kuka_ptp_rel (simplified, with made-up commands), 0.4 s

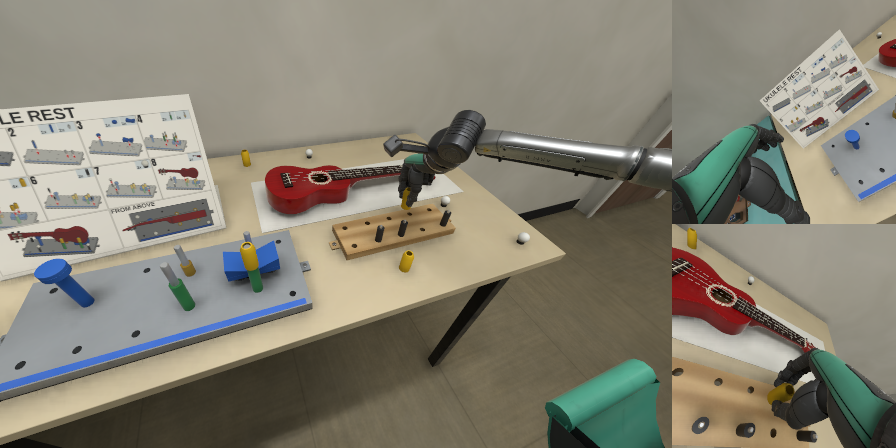R joints 110 74 -111 104 -120 57 -122, 554 -375 92, -1 0 -100, 96 -29 -1, 16, tips 14 30 125, 24 60 126, 6 62 125, -10 43 56, -22 42 51. L joints 4 90 36 109 89 -86 19, 448 419 325, 0 -1 -100, -100 0 0, 96, tips 15 12 123, 21 -106 124, 4 -106 125, -13 -107 122, -28 -104 102. Torso joints 236. Base. Head -20 36. Camera 140 -30 471, 68 -28 -68, -34 -94 5

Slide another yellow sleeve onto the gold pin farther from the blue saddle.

R: PTP_REL {A1 1.05, A2 -9.23, A3 0.68, A4 4.61, A5 -0.98, A6 3.75, A7 7.23}
R: GRIP(1.0)
L: PTP_REL {A1 0.03, A2 0.02, A3 0.03, A4 -0.06, A5 0.04, A6 -0.03, A7 -0.04}
